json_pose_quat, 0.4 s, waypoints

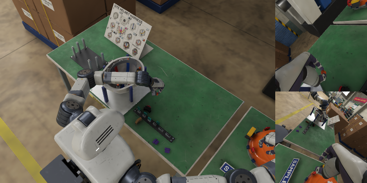R 599 -499 1093, 0 0 -100, 17 99 0, 11, tips 15 28 125, 16 65 125, 6 44 74, -10 41 66, -22 39 59. L 587 129 934, 0 0 -100, -95 32 0, 3, tips 15 -33 124, 16 -58 126, 7 -45 63, -10 -42 56, -22 -42 51. Base. Camera -75 -325 2113, 41 39 -83, 68 -73 0
{"right": {"position": [0.599, -0.499, 1.093], "rotation": [0.002, -0.085, -0.996, -0.001], "gripper": 0.011, "thumb": [0.015, 0.028, 0.125], "index": [0.016, 0.065, 0.125], "middle": [0.006, 0.044, 0.074], "ring": [-0.010, 0.041, 0.066], "little": [-0.022, 0.039, 0.059]}, "left": {"position": [0.587, 0.129, 0.934], "rotation": [0.001, -0.583, 0.812, 0.000], "gripper": 0.003, "thumb": [0.015, -0.033, 0.124], "index": [0.016, -0.058, 0.126], "middle": [0.007, -0.045, 0.063], "ring": [-0.010, -0.042, 0.056], "little": [-0.022, -0.042, 0.051]}, "base": [0.000, 0.000, 0.000]}

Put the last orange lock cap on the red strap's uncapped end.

{"right": {"position": [0.600, -0.500, 1.093], "gripper": 0.012, "index": [0.015, 0.066, 0.125]}, "left": {"position": [0.578, 0.276, 0.985], "rotation": [0.003, -0.625, 0.780, -0.001], "gripper": 0.000, "thumb": [0.016, -0.047, 0.119], "index": [0.018, -0.044, 0.120], "ring": [-0.011, -0.042, 0.056]}}
